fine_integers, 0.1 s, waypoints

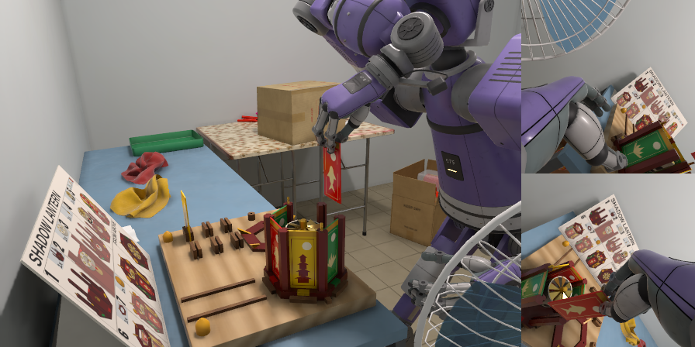R 407 50 303, 7 -45 -89, 100 4 5, 0, tips 15 40 124, 24 52 126, 6 53 125, -10 43 56. L 340 229 113, 56 -82 -7, -81 -57 11, 70, tips 15 -4 124, 21 -89 126, 4 -89 125, -12 -90 122. Base. Camera 777 644 486, -33 -89 -32, -93 37 -5
40724,4995,30278,19092,19580,-4040,0,1477,3965,12395,2414,5212,12562,586,5296,12483,-998,4300,5572,34005,22946,11325,17258,-7916,15141,6984,1494,-445,12428,2103,-8943,12562,407,-8916,12542,-1244,-9034,12157,0,0,0

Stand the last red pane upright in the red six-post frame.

40933,5141,28620,19443,19120,-3839,0,1711,5589,11734,2131,4369,12240,543,4616,12144,-996,4303,5566,34015,22943,11320,17162,-8006,15154,6974,1515,-470,12395,2099,-8878,12561,403,-8885,12520,-1247,-9016,12158,46,-7,-1
